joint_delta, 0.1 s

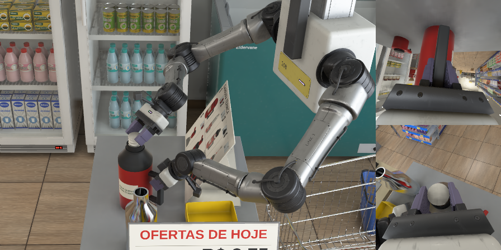R joints 57 26 -73 102 16 -64 -120, 609 -30 275, 78 26 -57, 32 -95 1, 42. L joints 52 30 -81 93 -138 41 -158, 553 37 128, 44 -50 -75, 75 66 0, 22. Torso joints 473. Base. Camera 958 1407 1281, -29 -79 -54, -95 32 4

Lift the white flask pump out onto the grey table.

R509501503507510491497490 L500500501499500499500478
